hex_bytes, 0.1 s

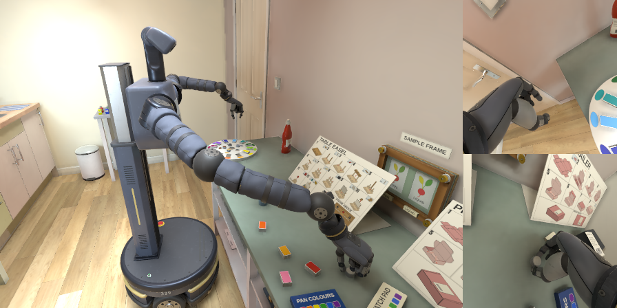R 321 584 511, 0 100 0, 93 0 -38, 11, tips 15 28 125, 15 64 126, 6 43 74, -10 40 66, -22 39 59. L 29 457 1634, 0 100 0, -90 0 -43, 19, tips 16 -23 125, 15 -70 126, 7 -43 74, -10 -40 66, -21 -39 60. Base. Camera 604, -1 41 91, 100 2 0

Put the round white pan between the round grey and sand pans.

80A7F87C68008007F1FFF80683A7EC8087C97EC8008007F38008007F38058007ED800800800800800800CC8800800800800800800800800800800800800800800800800800800
